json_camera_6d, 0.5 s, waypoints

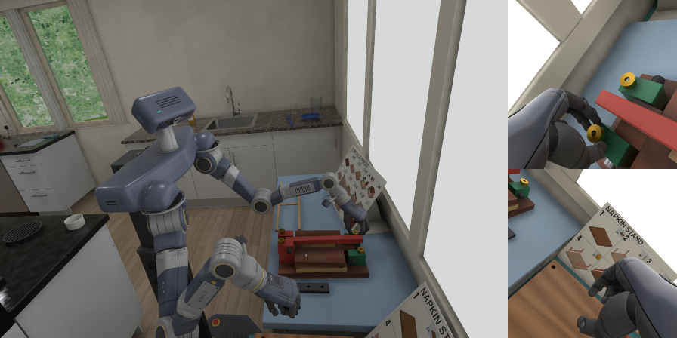R 78 360 723, 13 89 43, 99 -13 -2, 18, tips 15 24 125, 16 69 125, 7 44 74, -10 40 66, -22 39 59. L 414 259 1164, 12 89 44, -81 -16 56, 22, tips 17 -30 124, 24 -68 126, 6 -68 125, -10 -40 62, -21 -40 56. Base. Camera 887, -13 -89 -43
{"right": {"position": [0.078, 0.360, 0.723], "rotation": [-0.038, -0.429, 0.902, 0.991, -0.133, -0.021], "gripper": 0.018, "thumb": [0.015, 0.024, 0.125], "index": [0.016, 0.069, 0.125], "middle": [0.007, 0.044, 0.074], "ring": [-0.010, 0.040, 0.066], "little": [-0.022, 0.039, 0.059]}, "left": {"position": [0.414, 0.259, 1.164], "rotation": [-0.568, 0.424, -0.705, -0.813, -0.160, 0.559], "gripper": 0.022, "thumb": [0.017, -0.030, 0.124], "index": [0.024, -0.068, 0.126], "middle": [0.006, -0.068, 0.125], "ring": [-0.010, -0.040, 0.062], "little": [-0.021, -0.040, 0.056]}, "base": [0.000, 0.000, 0.000]}

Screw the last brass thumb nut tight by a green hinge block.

{"right": {"position": [0.078, 0.361, 0.723], "rotation": [-0.038, -0.429, 0.902, 0.991, -0.134, -0.022], "gripper": 0.018, "thumb": [0.015, 0.023, 0.125], "index": [0.016, 0.069, 0.125], "middle": [0.007, 0.044, 0.074], "ring": [-0.010, 0.040, 0.066], "little": [-0.021, 0.039, 0.059]}, "left": {"position": [0.414, 0.261, 1.160], "rotation": [0.445, 0.340, -0.829, -0.887, 0.298, -0.354], "gripper": 0.020, "thumb": [0.015, -0.033, 0.125], "index": [0.023, -0.066, 0.126], "middle": [0.006, -0.068, 0.125], "ring": [-0.010, -0.041, 0.067], "little": [-0.022, -0.040, 0.060]}, "base": [0.000, 0.000, 0.000]}
